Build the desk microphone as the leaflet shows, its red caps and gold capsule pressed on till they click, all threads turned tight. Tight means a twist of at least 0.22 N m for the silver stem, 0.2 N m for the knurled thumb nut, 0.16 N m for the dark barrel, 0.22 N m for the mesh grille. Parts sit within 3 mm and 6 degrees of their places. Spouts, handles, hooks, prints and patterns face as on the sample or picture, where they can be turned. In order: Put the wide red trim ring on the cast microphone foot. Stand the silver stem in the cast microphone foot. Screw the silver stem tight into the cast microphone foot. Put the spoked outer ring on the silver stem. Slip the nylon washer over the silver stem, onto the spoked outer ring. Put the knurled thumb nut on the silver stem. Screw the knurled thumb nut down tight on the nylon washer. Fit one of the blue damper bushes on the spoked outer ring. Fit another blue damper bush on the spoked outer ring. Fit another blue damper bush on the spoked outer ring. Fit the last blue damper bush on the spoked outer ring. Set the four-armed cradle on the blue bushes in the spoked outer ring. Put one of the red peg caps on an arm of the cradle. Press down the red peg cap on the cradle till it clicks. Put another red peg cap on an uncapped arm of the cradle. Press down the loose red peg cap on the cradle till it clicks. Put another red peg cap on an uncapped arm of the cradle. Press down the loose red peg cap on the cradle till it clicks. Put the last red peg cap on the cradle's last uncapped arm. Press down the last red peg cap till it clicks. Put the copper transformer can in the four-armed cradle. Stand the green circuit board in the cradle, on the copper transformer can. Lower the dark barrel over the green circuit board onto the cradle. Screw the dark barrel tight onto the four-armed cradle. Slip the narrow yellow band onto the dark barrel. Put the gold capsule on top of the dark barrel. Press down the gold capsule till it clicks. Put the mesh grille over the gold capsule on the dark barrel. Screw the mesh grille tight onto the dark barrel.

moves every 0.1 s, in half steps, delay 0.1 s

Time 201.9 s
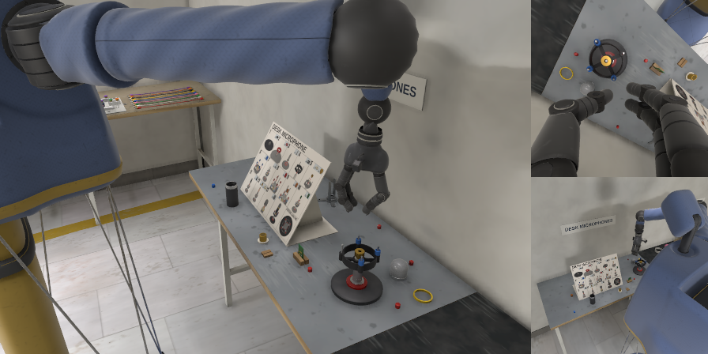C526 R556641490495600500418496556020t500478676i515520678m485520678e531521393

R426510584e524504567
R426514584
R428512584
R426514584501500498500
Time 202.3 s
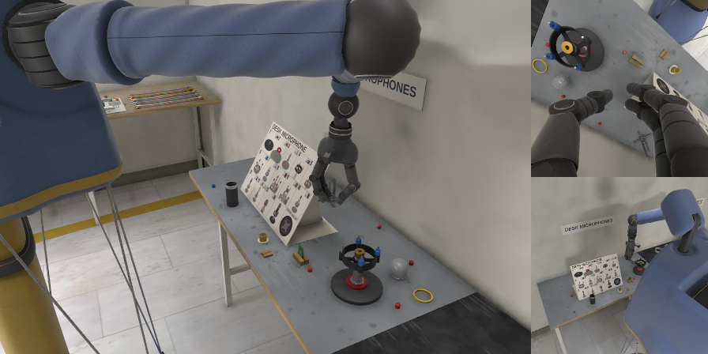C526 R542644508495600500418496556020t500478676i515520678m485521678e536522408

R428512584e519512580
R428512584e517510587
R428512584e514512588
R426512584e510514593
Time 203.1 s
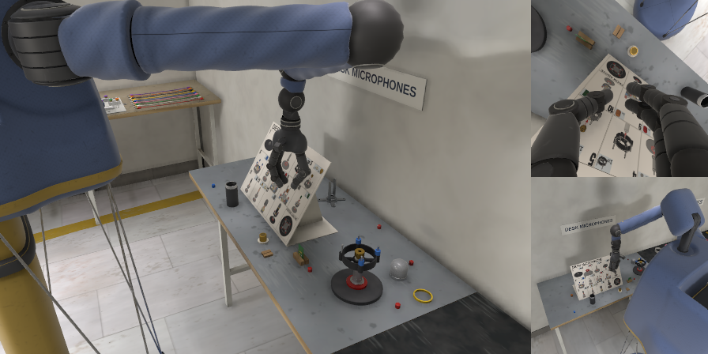C526 R512650544497600500417498556020t500478676i515520678m485521678e542527448

R426514584e492514602
R426512584501500498500
R426512584
R428514584
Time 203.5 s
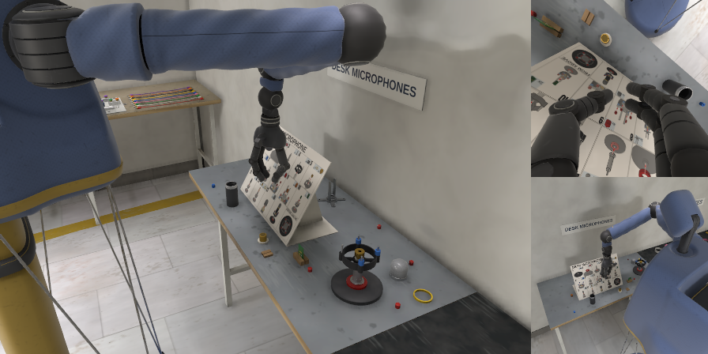C526 R497654562497600499417498556020t500478676i515520678m485521678e540530471

R428514584501500498500e472484615
R428514584e465478617
R427510586e463500606
R426512584e463522595
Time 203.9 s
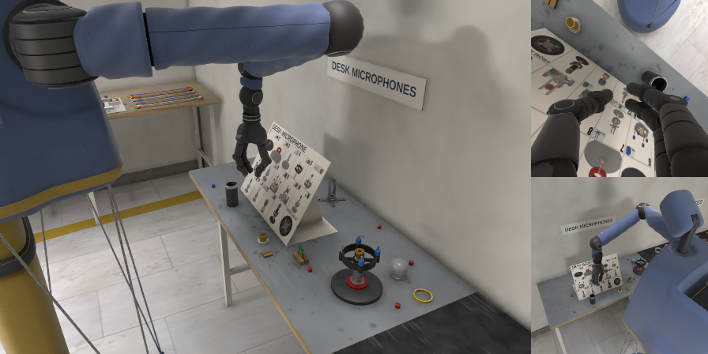C526 R483657580498600499417499556020t500478676i515520678m485521678e534530495

R429512582503500499500e458522591
R429512582e452522593
R428512584501500498500
R424518583
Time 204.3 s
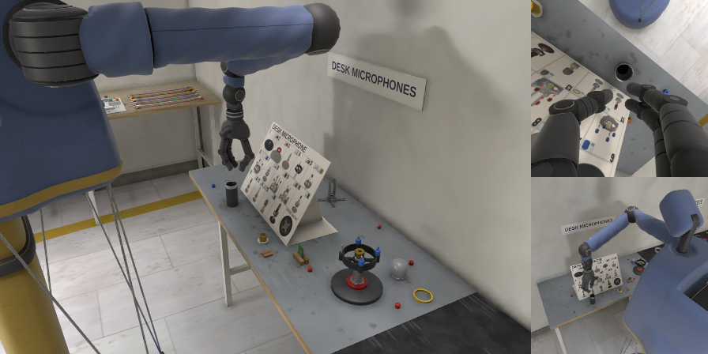C526 R468660597499600500418499557020t500478676i515520678m485521678e525533516

R427512586
R429520582501500498500e437524583
R433530577e434528580
R441544566e439538567
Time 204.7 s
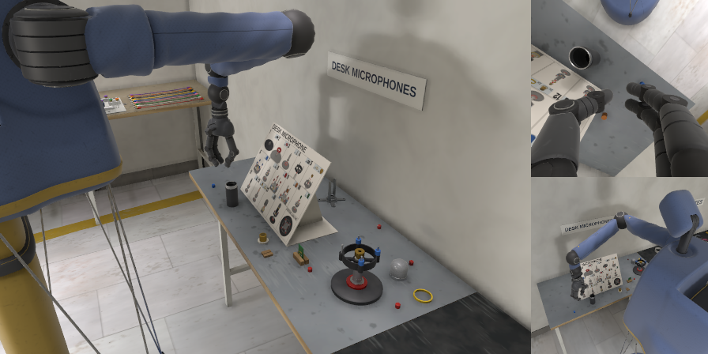C526 R453664615499600499418500557020t500478676i515520678m485521678e512539535

R455558552503500497500e450548548
R471562532e462546533
R483556517
R493548506
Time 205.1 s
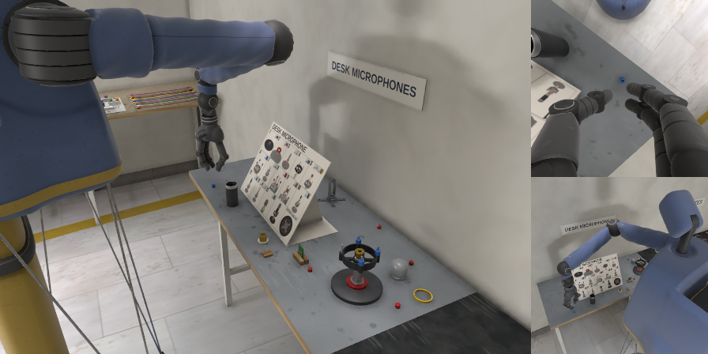C526 R444675627501600499418501557020t500478676i515520678m485521678e500547547

R497536501
R498524499
R496514499
R498508499
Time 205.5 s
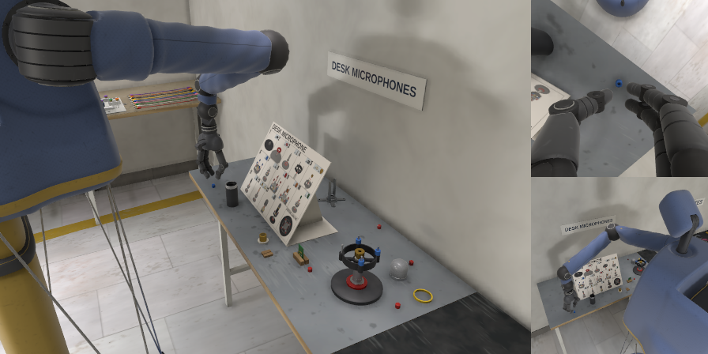C526 R443684628501600500418501557020t500478676i515520678m485521678e498552548

hold
R499500497
hold
R498500499
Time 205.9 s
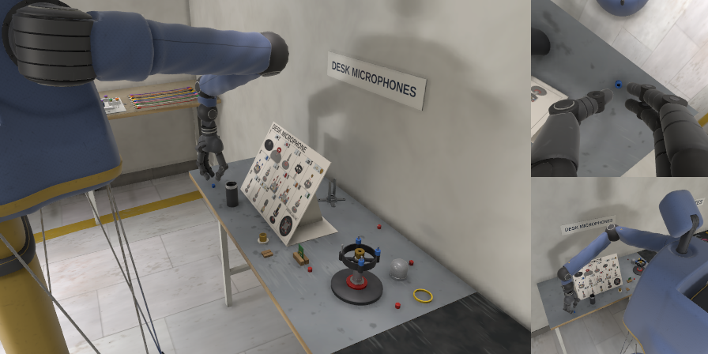C526 R443685628501600500418501557020t500478676i515520678m485521678e498553548

hold
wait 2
R498500499
R498504499
R499506497
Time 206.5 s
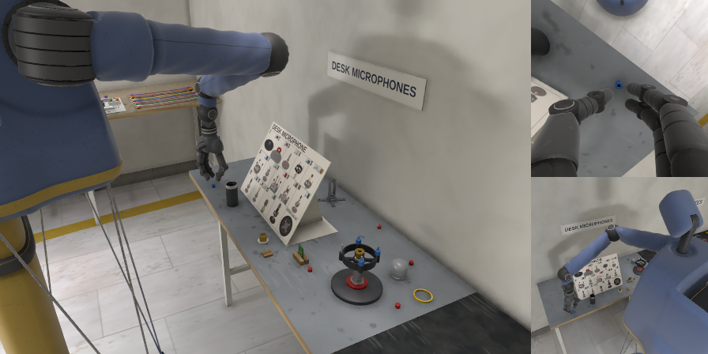C526 R443686628501600500418501557020t500478676i515520678m485521678e498554548

R499508497
R498508499
R498508499
R498508499
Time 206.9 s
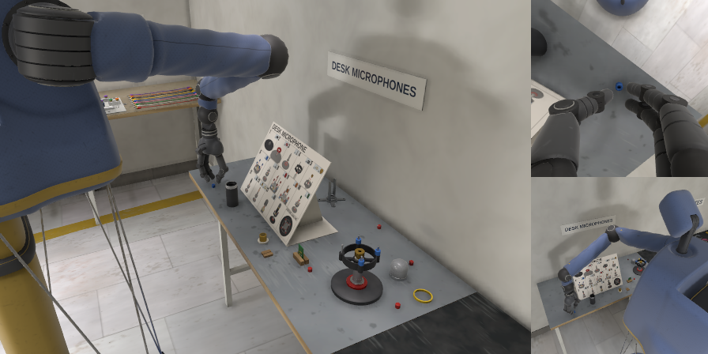C526 R443688627501600500418501557020t500478676i515520678m485521678e498555548

R498508499
R498508499
R498508499
R498508499
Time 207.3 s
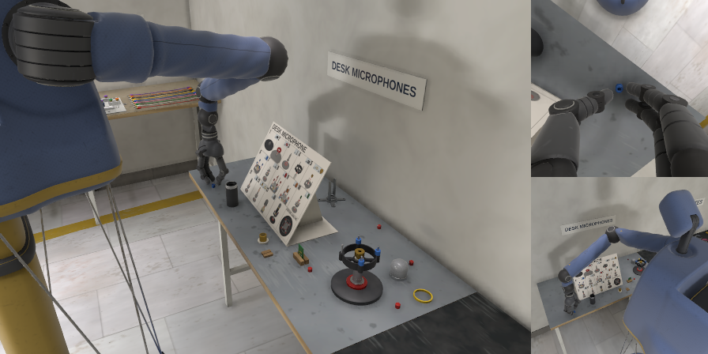C526 R443690627501600500418501557020t500478676i515520678m485521678e497556548

R498508499
R498508499
R498508499
R498508499
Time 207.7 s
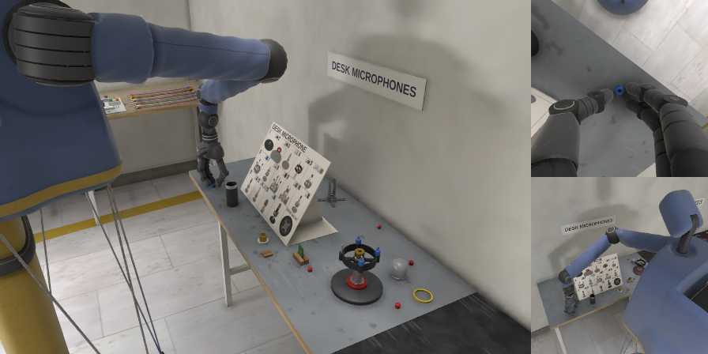C526 R443692627501600500418501557020t500478676i515520678m485521678e497558548

R498510499
R498498499
Rm500500501
hold
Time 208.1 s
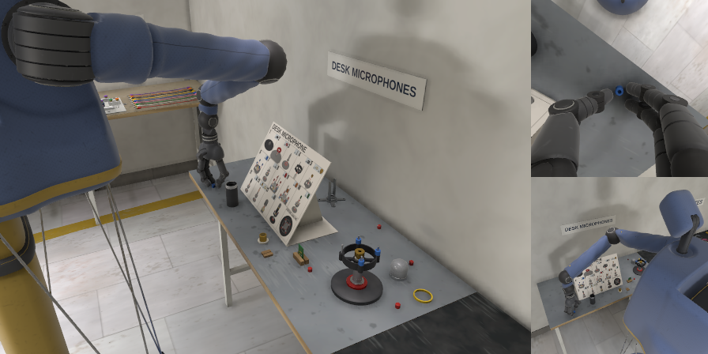C526 R443693627501600500418501557020t500478676i515520678m485520678e497559548

hold
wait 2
Rt500503500i500496500m500496500
Rt500504500i500495500m500495500
Rm500495500
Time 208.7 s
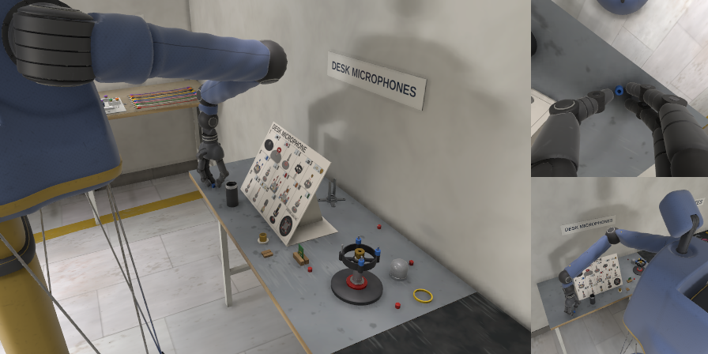C526 R443693627501600500418500557017t500479676i515519678m485519678e497559548

Rt500504500i500495500m500495500
Rt500504500i500495500m500495500
Rt500504500i500495500m500495500
Rt500499500i500501500m500495500
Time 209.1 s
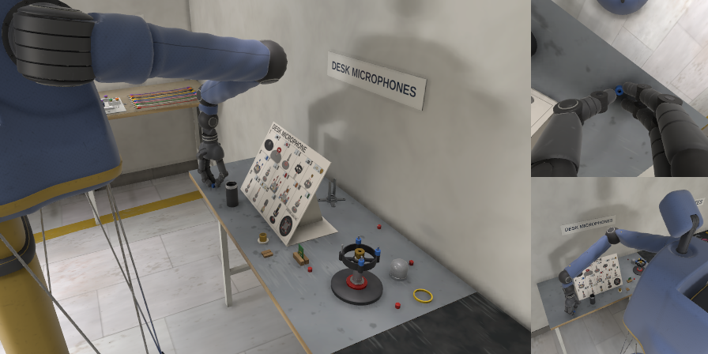C526 R443693627501600500418501557008t500483676i515514678m485513678e497559548

Ri500501500m500495500
Rt500503499i500497499m500499499
Rt500508498i500494498m500498498
Rt500511496i500491497m500495497
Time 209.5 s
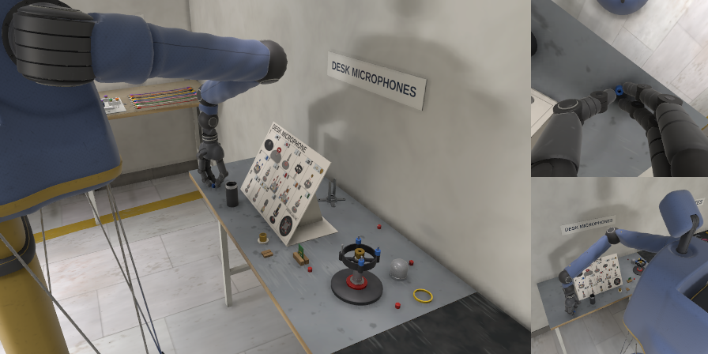C526 R443693627501600500418501557005t500484676i515514678m485509678e497559548

Ri500491497
Rt500507497i500490497
hold
hold
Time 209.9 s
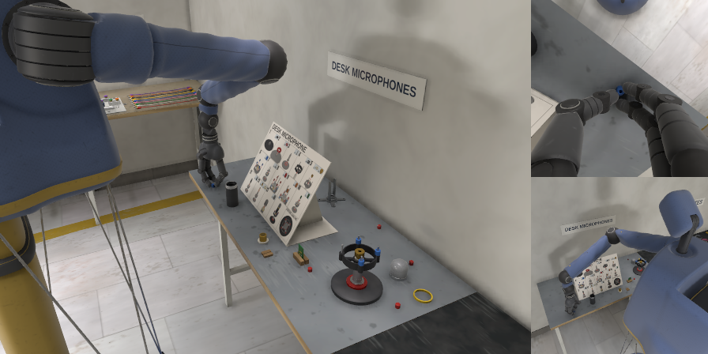C526 R443693627501600500418501557000t500487675i515514678m485504675e497559548

R498494499
R498486499
R498470499
R499452497
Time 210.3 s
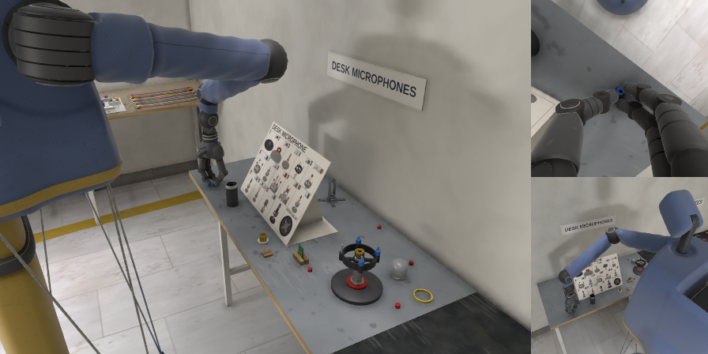C526 R443691627501600500418501557000t500487675i515514679m485504675e497558547

R506432489
R515420478
R529422455499500502500i500489495e550448459
R544434433e563450438
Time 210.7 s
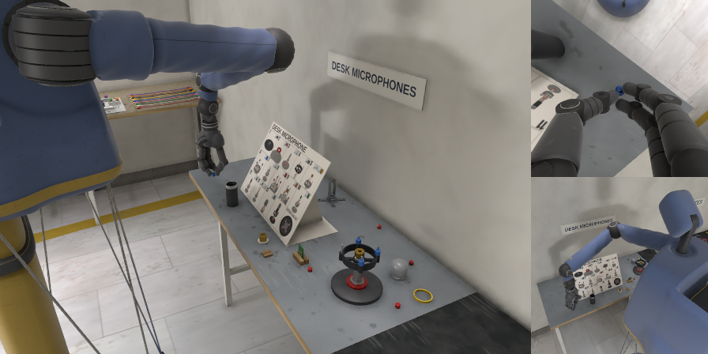C526 R445677624501600501418500557000t500487675i515514679m485504675e502550545

R556454418e569462423
R561474412499500504500e568476414
R562484408e566482407
R562486408
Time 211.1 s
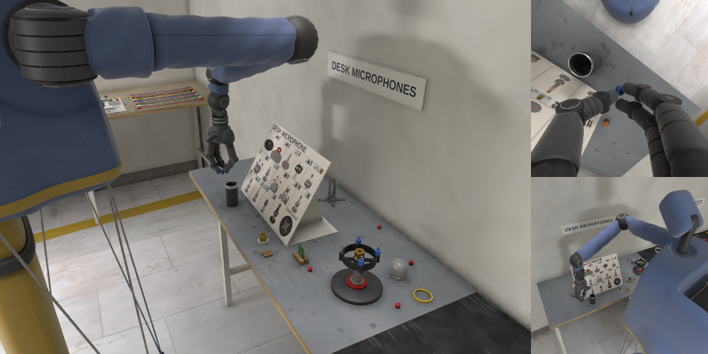C526 R457668607499600501418499557000t500487675i515514678m485504675e516541530

R559486409
R561484410497500501500
R562484408e548484400
R562486408499500502500e546480393
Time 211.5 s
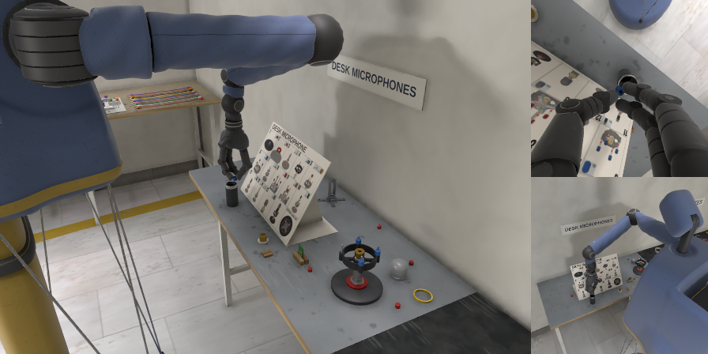C526 R471666587498600501418498557000t500487675i515514678m485504675e528538509

R559486409e539482395
R559486409e536484392
R563482410499500502500e530484390
R560488407t500505498e527484386
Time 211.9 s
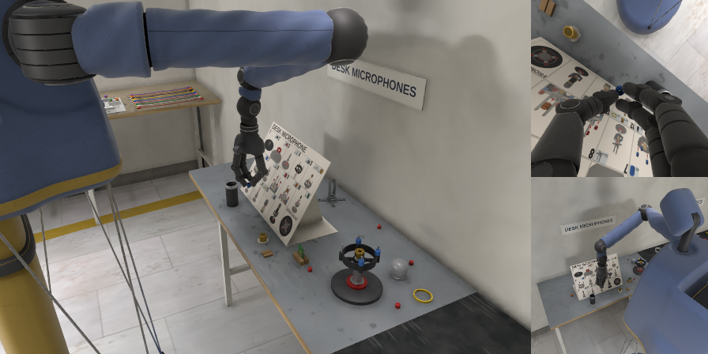C526 R484663568497600501417497556000t500487675i515514678m485504675e537534487

R561482410
R559486409497500501500
R561482410
R559486409499500502500e506484381
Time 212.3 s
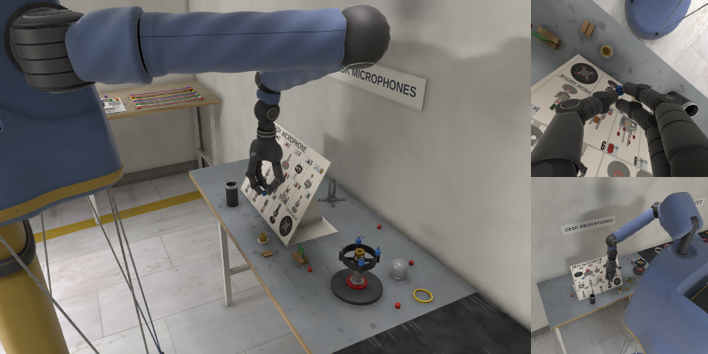C526 R498660548496600501417496556000t500487675i515514678m485504675e542530462

R561484410499500502500e500478385
R563484410
R561488410
R559484409499500502500
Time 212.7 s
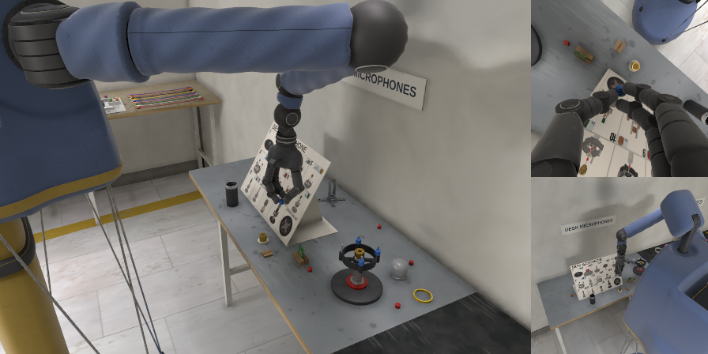C526 R511658529495600501418496556000t500487675i515514678m485504675e542526438

R559484409e481486390
R561484410e478484394
R561484410e474490398
R561484410499502502500e470496403
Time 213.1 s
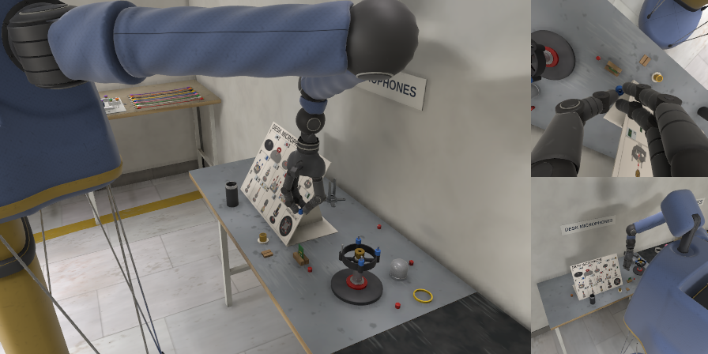C526 R525655509494600501418494556000t500487675i515514678m485504675e538524414

R561482410e467494405
R561484410e466496413
R555486416e467498422
R551486425498500499500e472500438
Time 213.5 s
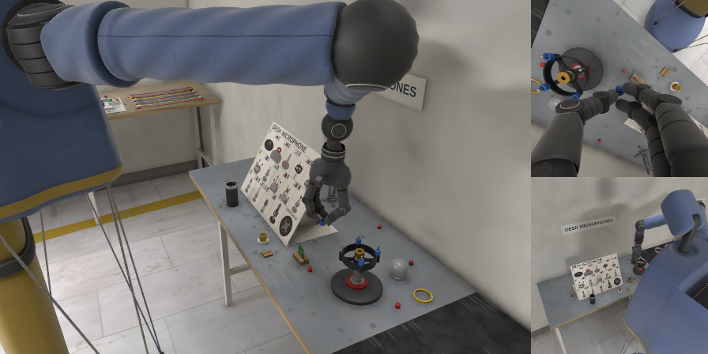C526 R538652490493600501418493557000t500487675i515514678m485504675e531522394

R543492437e477502453
R536498449e482504463
R521514467e489510477
R509522482500500500500e497512497
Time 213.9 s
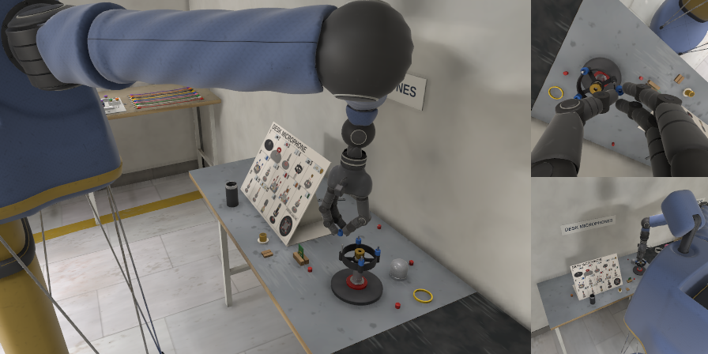C526 R547651477493600501418493557000t500487675i515514678m485504675e526522382

R500522494
R497512501
R497506501
R496502500
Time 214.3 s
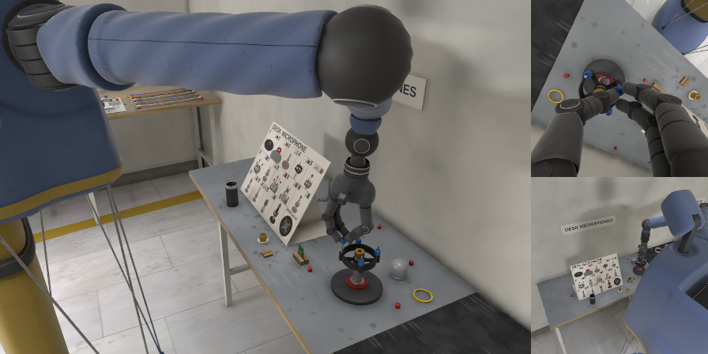C526 R548656476492600501418493557000t500487675i515514678m485504675e525524382

hold
hold
hold
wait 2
Rt500505499i500488495
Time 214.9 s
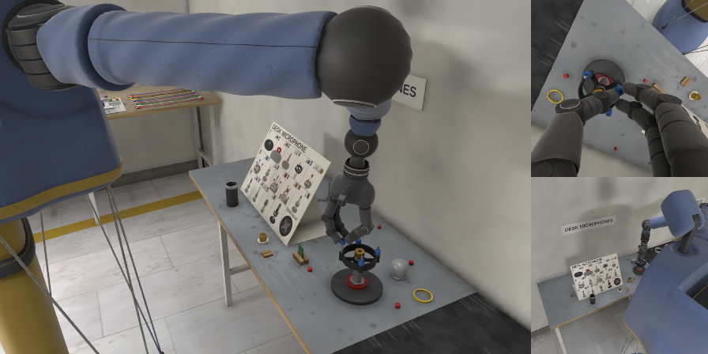C526 R548656476492600501418493557000t500487675i515514678m485504675e525524382

hold
hold
R497498501
R499500504
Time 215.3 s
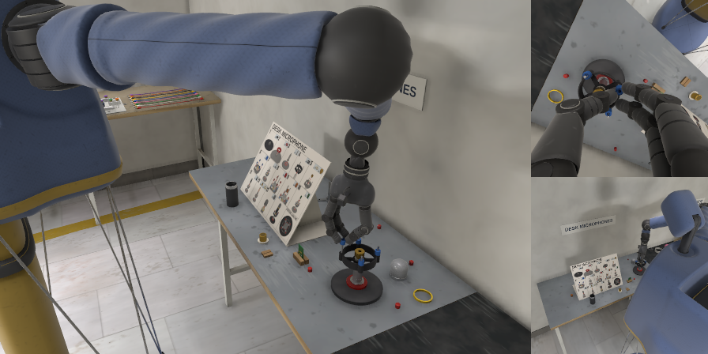C526 R548656476492600501418493557000t500485677i515512678m485504675e525524382

R498504506
R497506503t500507497i500490496
R496508500
R497506501
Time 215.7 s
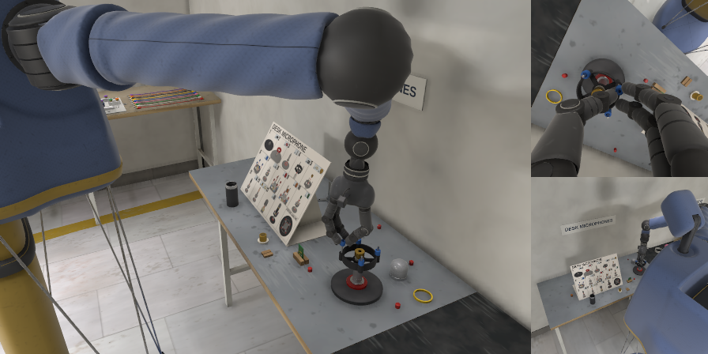C526 R548658476492600501418493557000t500486676i515512678m485504675e526525383

R497506501
hold
R497496501
hold
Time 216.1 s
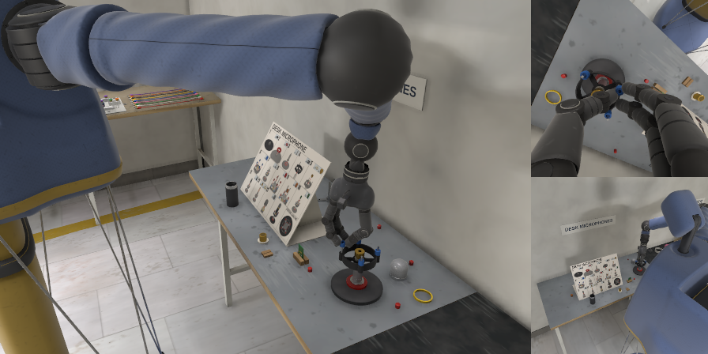C526 R548659476492600501418493557000t500486676i515513678m485504675e526525383

hold
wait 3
R496500500t500508496i500488495m500499499
R496506500t500513494i500485493m500495497
R497510501t500514494i500484493
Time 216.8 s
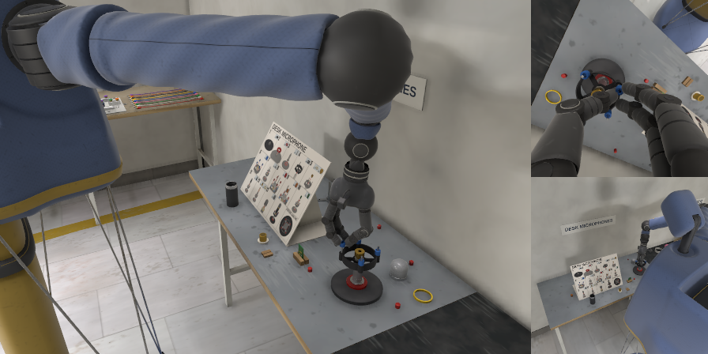C526 R548659476492600501418493557000t500486676i515513678m485504675e526525383

R497514501m500496498
R497516501m500497499
R496516499
R496514500
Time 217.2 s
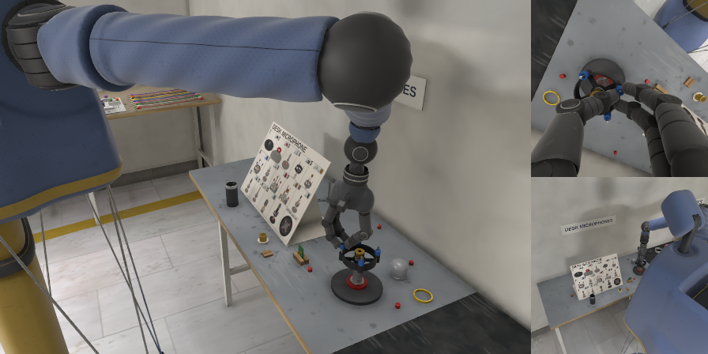C526 R548661476492600501418493557000t500487675i515513678m485501673e527526384

R496514500
R497512501
R497508501
R496504500500500500500
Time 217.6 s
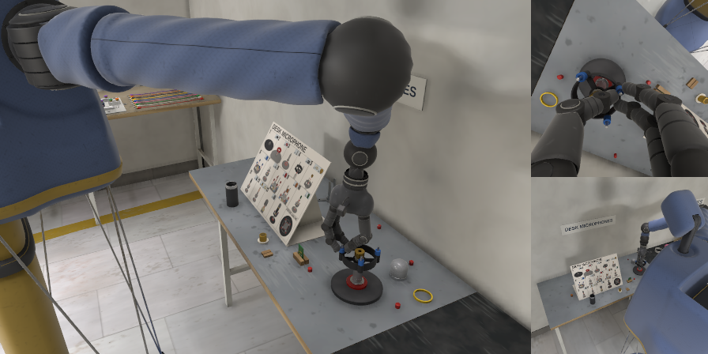C526 R548664476492600501418493557000t500487675i515513678m485501673e527527384

hold
hold
R497496501
hold
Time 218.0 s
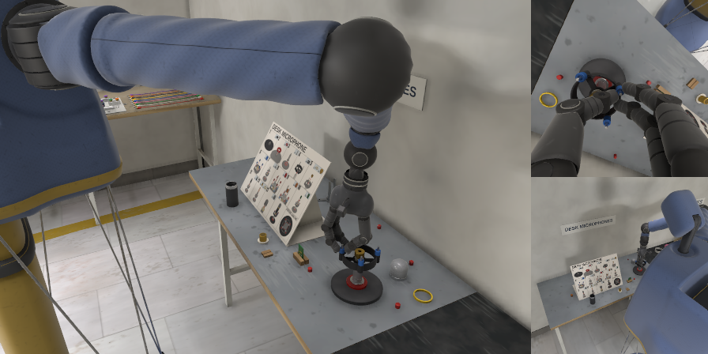C526 R548664476492600501418493557000t500487675i515513678m485501673e527528384

hold
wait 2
Rt500508497i500488496m500498500
Rt500502499i500497499m500499500
Rt500499500i500501500m500501500
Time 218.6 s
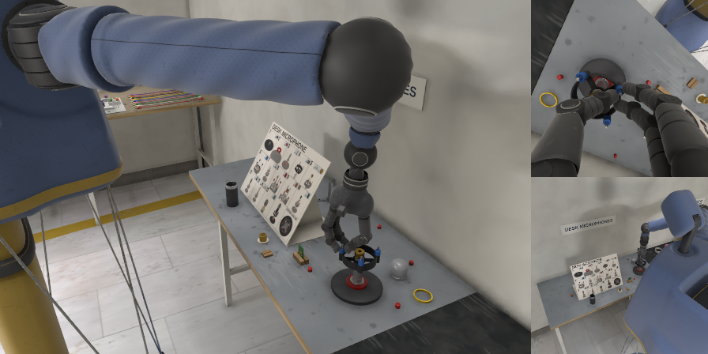C526 R548664476492600501418493557000t500487676i515513678m485501674e527527384

Rt500498500i500502500m500503500
Rt500497500i500503500m500504500
Rm500504500
Rt500498500
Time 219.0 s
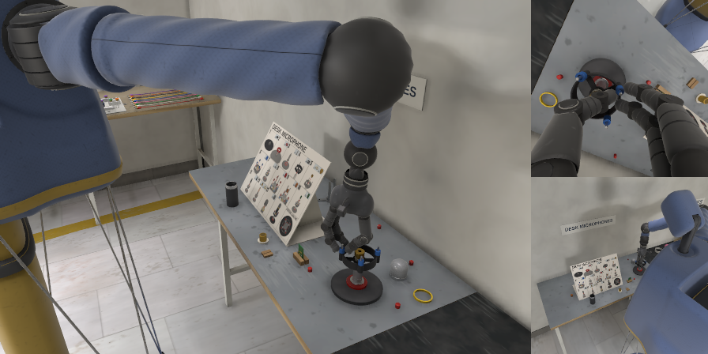C526 R548664477492600501418493557003t500484676i515516678m485504674e527528384

Rm500507502
R497494501t500495501i500505500m500513503
R497484501500496500500t500486501i500513500m500522504
R499470504500492500500t500484501i500515500m500521503
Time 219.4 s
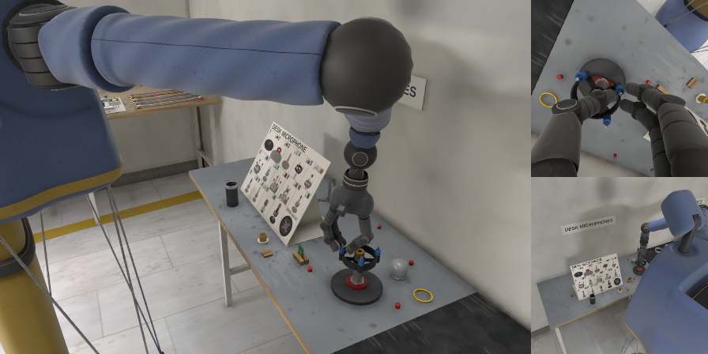C526 R548664477492600501418493557013t500480676i515519678m485513676e527527384

R502450511499488497500t500485500m500515501
R509438527499484497500t500489500
R520438556498478499500t500496500e523468547
R531452584500474500500t500501500m500502500e535472579
